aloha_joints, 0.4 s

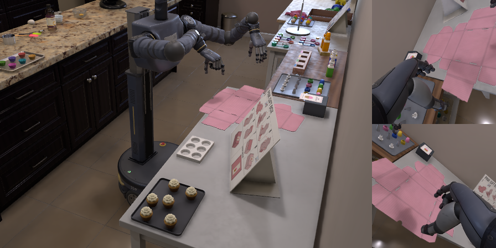R joints 104 26 -91 136 59 -94 103, 409 -17 176, 13 3 -99, 98 13 13, 53, tips 15 0 125, 16 93 126, 6 43 74, -10 40 66, -22 39 60. L joints 53 52 -23 110 77 -93 1, 516 263 194, -1 0 -100, -78 62 1, 85, tips 15 2 125, 21 -96 126, 4 -100 125, -12 -98 122, -28 -100 105. Torso joints 667. Base. Camera 1232 -1685 964, -44 74 -52, 85 52 3
[0.923, 0.912, -0.409, 1.918, 1.346, -1.619, 0.023, 0.88, 0.015, 0.002, 0.125, 0.021, -0.096, 0.126, 0.004, -0.100, 0.125, -0.012, -0.098, 0.122, -0.028, -0.100, 0.105, 1.818, 0.448, -1.590, 2.367, 1.029, -1.634, 1.790, 0.55, 0.015, 0.000, 0.125, 0.016, 0.093, 0.126, 0.006, 0.043, 0.074, -0.010, 0.040, 0.066, -0.022, 0.039, 0.060, 0.667, 0.000, 0.000, 0.000]

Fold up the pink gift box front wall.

[0.967, 0.693, -0.564, 1.819, 1.290, -1.571, -0.133, 0.80, 0.015, -0.002, 0.125, 0.021, -0.091, 0.125, 0.004, -0.094, 0.126, -0.012, -0.091, 0.122, -0.027, -0.093, 0.108, 1.759, 0.466, -1.696, 2.447, 0.842, -1.609, 1.835, 0.42, 0.015, 0.010, 0.120, 0.016, 0.084, 0.122, 0.006, 0.043, 0.074, -0.010, 0.040, 0.065, -0.022, 0.039, 0.060, 0.668, 0.000, 0.000, 0.000]
